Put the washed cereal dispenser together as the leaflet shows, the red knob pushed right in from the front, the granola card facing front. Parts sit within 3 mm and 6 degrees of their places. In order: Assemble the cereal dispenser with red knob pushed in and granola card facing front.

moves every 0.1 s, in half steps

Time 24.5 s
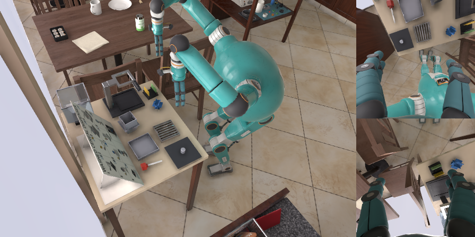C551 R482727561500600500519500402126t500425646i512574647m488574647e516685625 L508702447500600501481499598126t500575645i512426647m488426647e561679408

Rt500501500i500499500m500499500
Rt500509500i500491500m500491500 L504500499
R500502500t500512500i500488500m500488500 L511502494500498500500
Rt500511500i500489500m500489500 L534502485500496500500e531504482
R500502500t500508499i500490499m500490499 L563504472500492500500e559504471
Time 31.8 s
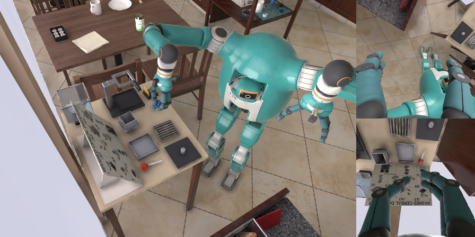C551 R487706430479596479562496422021t500480646i512519647m488519647e480674510 L611671379499600500415499553126t500575645i512426647m488426647e676648392

R450532474464524521500e491514538
R453532477461520521500e491514544
R457530478458516518500e491516547
R467522479454510516500e494514550
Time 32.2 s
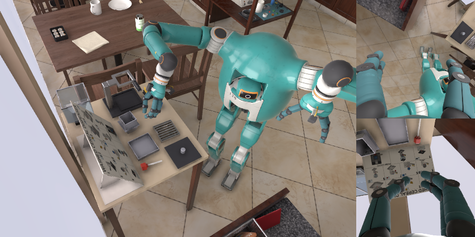C551 R477713424462582458551481416021t500480646i512519647m488519647e478677519 L611671379499600500415499553126t500575645i512426647m488426647e676648392

R481520482454502514500e495512554
R494512483452494512500e498508557
R505502486454486511500e501504557
R515486487455478512500e504498557
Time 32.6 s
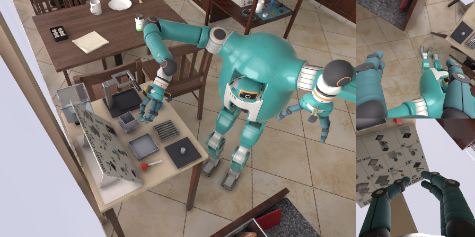C551 R475715419457559432556458428021t500480646i512519647m488519647e477679530 L611671379499600500415499553126t500575645i512426647m488426647e676648392

R518466487458470515500e507492554
R517446488462464522500e510486554
R515434493467460529500e512480551
R517426500472456537500e515478548
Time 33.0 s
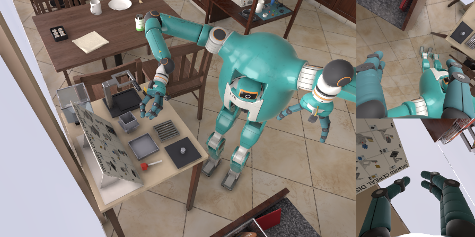C551 R479704417471531410577452458021t500480646i512519647m488519647e479676541 L611671379499600500415499553126t500575645i512426647m488426647e676648392

R523438511480454541500e515482551
R527450523487452543500e518480551
R533472535495452545500e521482548
R535488545504454545500
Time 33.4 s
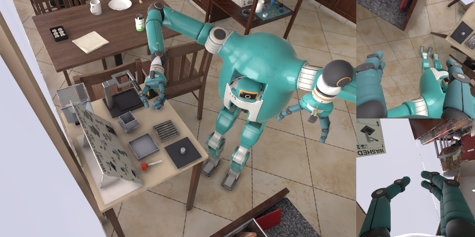C551 R485693421496516401597477493021t500480646i512519647m488519647e483671552 L611671379499600500415499553126t500575645i512426647m488426647e676648392

R532518556514454544500
R524534565519456543500
R514552575528460540500
R503566586535466539500
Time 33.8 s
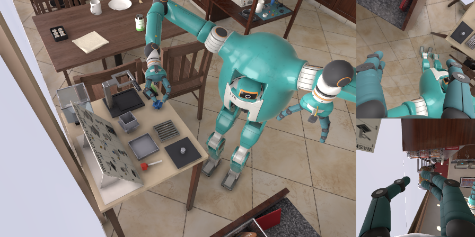C551 R491700435520532407597507523021t500480646i512519647m488519647e488668562 L611671379499600500415499553126t500575645i512426647m488426647e676648392

R492574598539470537500
R482576605543474533500
R473576612547478532500
R466572617549482527500
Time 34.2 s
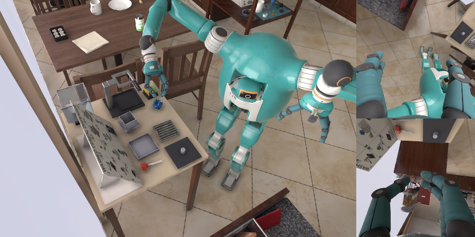C551 R488717457524563426586521546021t500480646i512519647m488519647e494668571 L611671379499600500415499553126t500575645i512426647m488426647e676648392

R460566620549488524500
R459556621547492523500
R460548620547494520500
R461540615546498519500e520502522
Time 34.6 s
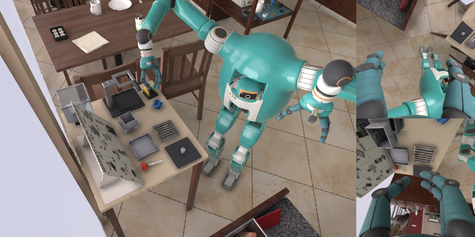C551 R479730484515588454580517558021t500480646i512519647m488519647e500667578 L611671379499600500415499553126t500575645i512426647m488426647e676648392

R463530608543500516500e517506522
R465522603540502513500e516504518
R472516595536504509500e516502515
R476512585531504508500e514504514
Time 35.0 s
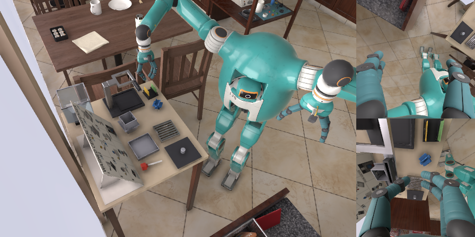C551 R471736507505598481579507560021t500480646i512519647m488519647e504668583 L611671379499600500415499553126t500575645i512426647m488426647e676648392

R482506571526504508500e512502511
R486504558521504507500e509502508
R490502545518504504500e506502506
R494502533514502503500
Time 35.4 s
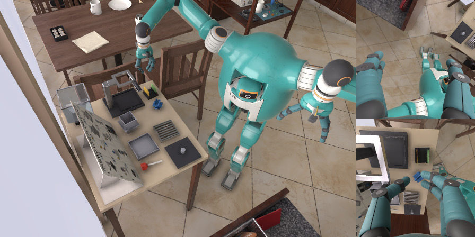C551 R467737521501600497581501559021t500480646i512519647m488519647e506668585 L611671379499600500415499553126t500575645i512426647m488426647e676648392

R496500518
hold
hold
hold
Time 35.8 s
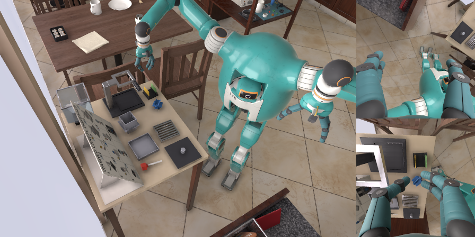C551 R467737524500600500581500559021t500480646i512519647m488519647e507668585 L611671379499600500415499553126t500575645i512426647m488426647e676648392

hold
R503506500
R509518505
R519542512501502501500
R526566516
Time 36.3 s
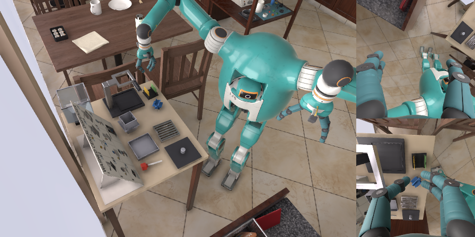C551 R469741525499600500581500558021t500480646i512519647m488519647e508668586 L611671379499600500415499553126t500575645i512426647m488426647e676648392

R519590512e494502497
R504600504e474506481
R484590493e458506465
R471572486e455508460
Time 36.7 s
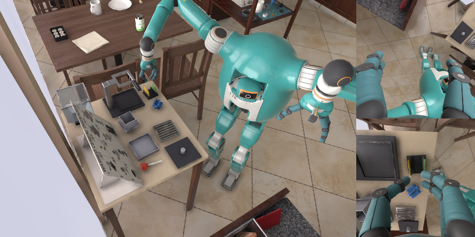C551 R470761526500600501582500558021t500480646i512519647m488519647e503668582 L612671379499600500415499553126t500575645i512426647m488426647e676648392

R477542486501500501500e467506468
R490518493
R497504497
hold
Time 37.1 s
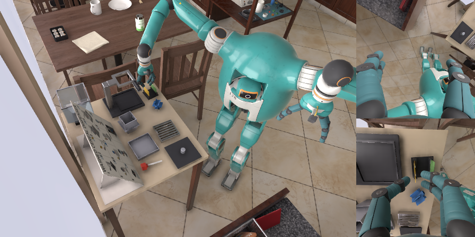C551 R467767524499600501582500558021t500480646i512519647m488519647e499669578 L611671379499600500415499553126t500575645i512426647m488426647e676648392

hold
R499500499
hold
hold
hold
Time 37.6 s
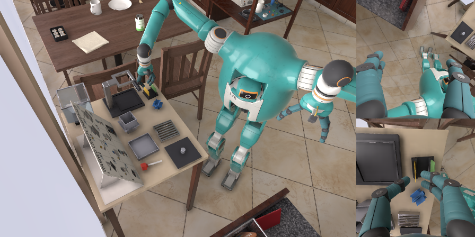C551 R467767524499600501582500558021t500480646i512519647m488519647e499669578 L611671379499600500415499553126t500575645i512426647m488426647e676648392

R500510500499498501500
R500520500497498503500
R501530499496500504500
R500534497496500504500
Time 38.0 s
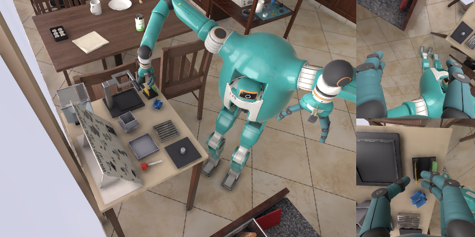C551 R467771523497600499581503558021t500480646i512519647m488519647e498669577 L611671379499600500415499553126t500575645i512426647m488426647e676648392

R499534499497500503500
R500530500t500505500i500496500m500496500
R501522501i500495500m500495500
R499512501t500506500i500495500m500495500
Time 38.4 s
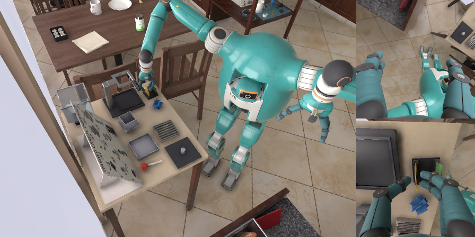C551 R467777523496600498581504558016t500483646i512516647m488516647e495670574 L611671379499600500415499553126t500575645i512426647m488426647e676648392

R499506501t500506500i500495500m500495500
R500504500t500505500i500495500m500495500
Rt500506500i500495500m500495500
Rt500505500i500495500m500495500
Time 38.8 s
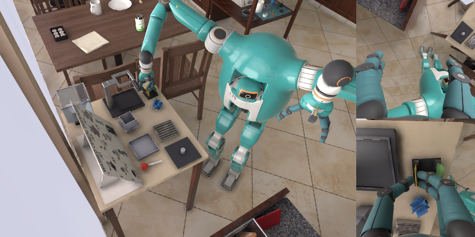C551 R466778523496600498581504558004t500490646i512511647m488511647e495670574 L611671379499600500415499553126t500575645i512426647m488426647e676648392

Rt500505500i500495500m500495500
Rt500501499i500499499m500499499
Rt500504497i500497498m500497498
Rt500507496i500495497m500495497
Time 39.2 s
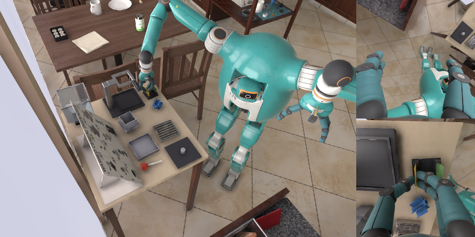C551 R466778523496600498581504558000t500492645i512509647m488509647e495670574 L611671379499600500415499553126t500575645i512426647m488426647e676648392

R500498500t500509496i500494497m500494497
R500490500
R500480500
R501466499m500494498
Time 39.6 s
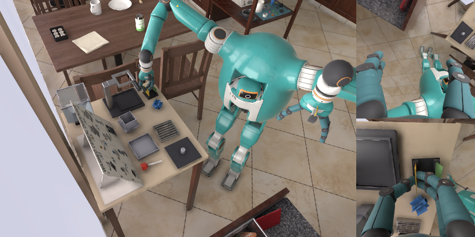C551 R466776523496600498581504558000t500493645i512508646m488508646e496670575 L611671379499600500415499553126t500575645i512426647m488426647e676648392

R500452497
R501448493
R504446487
R507430476501504499500
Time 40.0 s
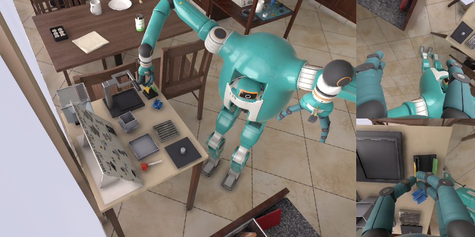C551 R467765522496600498581505558000t500493645i512508646m488508646e500668579 L611671379499600500415499553126t500575645i512426647m488426647e676648392

R509410467e513502512
R511398463500504497500e507504507
R508396460501504496500e497504500
R499400455501504496500
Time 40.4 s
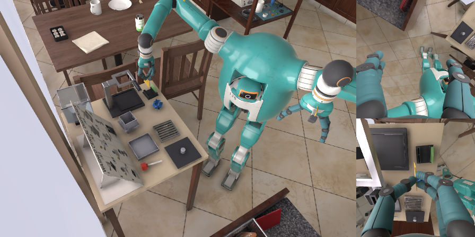C551 R469744514497600499583503556000t500493645i512508646m488508646e502669581 L612671379499600500415499553126t500575645i512426647m488426647e676648392

R486410448503504497500
R470422438501506499500
R460436431500506497500
R459450436
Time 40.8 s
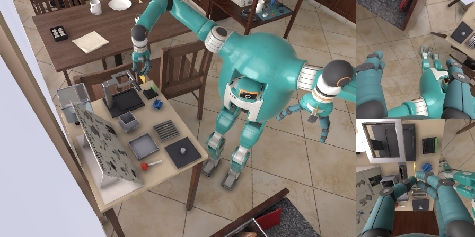C551 R464727502499600500585501552000t500493645i512508646m488508646e494667571 L611671379499600500415499553126t500575645i512426647m488426647e676648392

R464466448501502499500
R477494469
R490516487
R497520497
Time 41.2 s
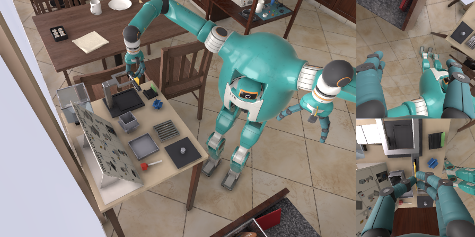C551 R458724494500600500586500552000t500493645i512508646m488508646e489667562 L611671378499600500415499553126t500575645i512426647m488426647e676648392

R499512499
hold
hold
hold
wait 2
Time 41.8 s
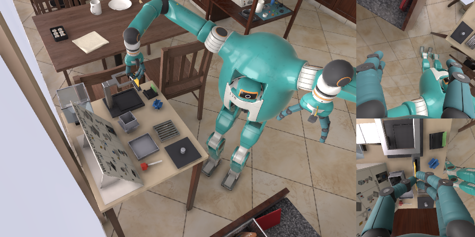C551 R458726494500600500586500552000t500493645i512508646m488508646e489667562 L611671379499600500415499553126t500575645i512426647m488426647e676648392

hold
R500502503499500496500
R499506504497500492500
R497508506496500490500
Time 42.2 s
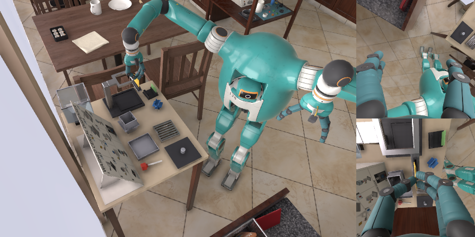C551 R458727495503600499586498552000t500493645i512508646m488508646e489667562 L611671379499600500415499553126t500575645i512426647m488426647e676648392

R497510506496500490500
R499510507496500490500
R499508504496500490500
R500508503498500493500
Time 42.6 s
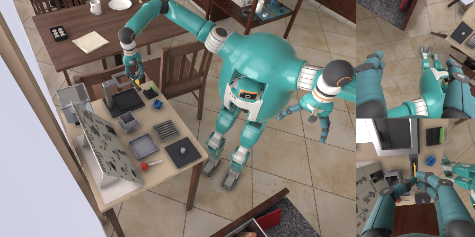C551 R458728496511599496585493552000t500493645i512508646m488508646e489668563 L611671379499600500415499553126t500575645i512426647m488426647e676648392

R499510501
R500508500
R500508500
R500506503
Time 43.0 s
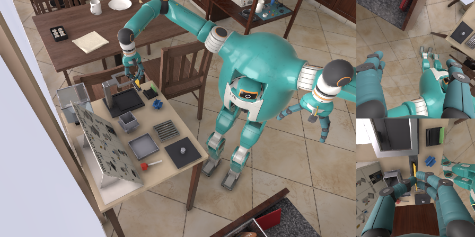C551 R458730496511599496585492552000t500494645i512508646m488508646e489668563 L611671379499600500415499553126t500575645i512426647m488426647e676648392

R500498500t500506497i500494498m500493497
hold
R500498497
hold
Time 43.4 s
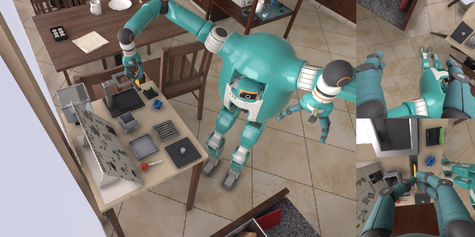C551 R458729496511599496585492552000t500493645i512508646m488508646e489668563 L611671379499600500415499553126t500575645i512426647m488426647e676648392

hold
hold
R500496500
R500490500
R500490500
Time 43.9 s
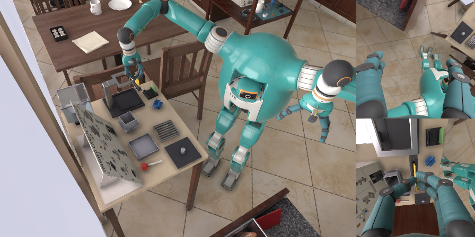C551 R458728496511599496585492552000t500493645i512508646m488508646e489668563 L611671379499600500415499553126t500575645i512426647m488426647e676648392

R500494500
R500496500
hold
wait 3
R500502500
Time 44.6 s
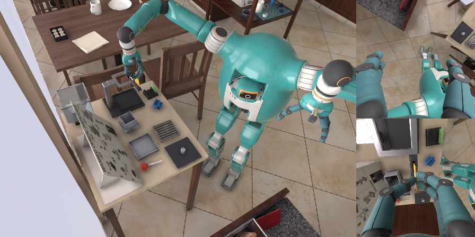C551 R458727496511599496585492552000t500493645i512508646m488508646e489667563 L611671379499600500415499553126t500575645i512426647m488426647e676648392

R500504500504500501500
R499506499509500503500
R499506499510498504500
R500504500509498503500
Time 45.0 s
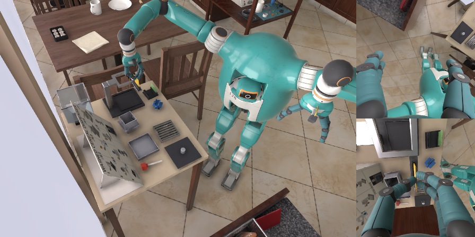C551 R457728496509600501585491552000t500493645i512508646m488508646e488668561 L611671379499600500415499553126t500575645i512426647m488426647e676648392

R500504500507500504500
R501506499507500504500
R503508497509500505500
R503510494509500505500
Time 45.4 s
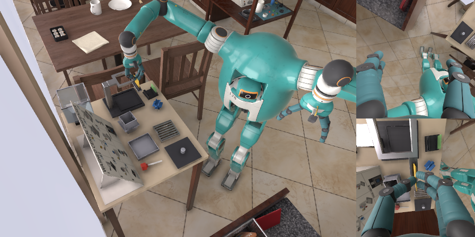C551 R458730496506600507585491552000t500493645i512508646m488508646e487668559 L611671379499600500415499553126t500575645i512426647m488426647e676648392

R503512494506500503500
R501512496504500501500
R501508499503500503500
R501504499
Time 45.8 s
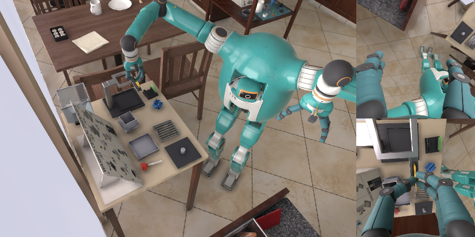C551 R458732495504599510585491551000t500493645i512508646m488508646e486668557 L611671379499600500415499553126t500575645i512426647m488426647e676648392

R500502500
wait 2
Rt500503499i500497499m500496498
R500500500t500501500i500499500m500499500
R500498500t500499500i500501500m500501500
